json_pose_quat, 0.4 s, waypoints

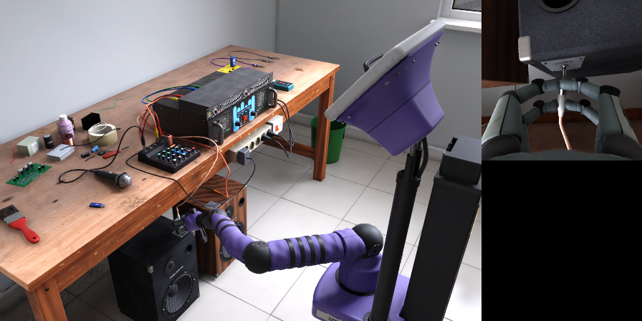R 796 101 438, 86 -7 -50, 13 99 7, 0, tips 18 -8 130, 18 5 130, -18 12 130, -18 -13 131. Camera -245 1186 1613, 48 -71 -51, -83 -55 -1
{"arm": {"position": [0.796, 0.101, 0.438], "rotation": [0.501, 0.073, 0.862, 0.000], "gripper": 0.000, "thumb": [0.018, -0.008, 0.130], "index": [0.018, 0.005, 0.130], "middle": [-0.018, 0.012, 0.130], "ring": [-0.018, -0.013, 0.131]}}

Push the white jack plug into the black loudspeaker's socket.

{"arm": {"position": [0.796, 0.099, 0.436], "rotation": [0.534, 0.068, 0.843, -0.012], "thumb": [0.018, -0.007, 0.130], "index": [0.018, 0.002, 0.129], "middle": [-0.018, 0.009, 0.129], "ring": [-0.018, -0.010, 0.129]}}
